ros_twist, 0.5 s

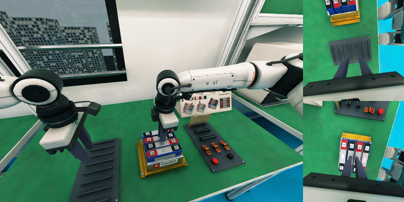R 411 -118 136, 2 0 -100, -100 -2 -2, 14. L 384 163 166, 0 0 -100, -100 -2 0, 38. Base. Camera 156 -18 520, 80 -17 -58, -21 -98 0

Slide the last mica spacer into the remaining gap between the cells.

right_twist: {linear: {x: 0.069, y: -0.164, z: 0.026}, angular: {x: 0.00, y: 0.01, z: 0.00}}
right_gripper: {position: 0.017}
left_twist: {linear: {x: 0.000, y: 0.000, z: 0.000}, angular: {x: 0.00, y: 0.00, z: 0.00}}
left_gripper: {position: 0.038}
cmd_vel: {linear: {x: 0.000, y: 0.000}, angular: {z: 0.000}}
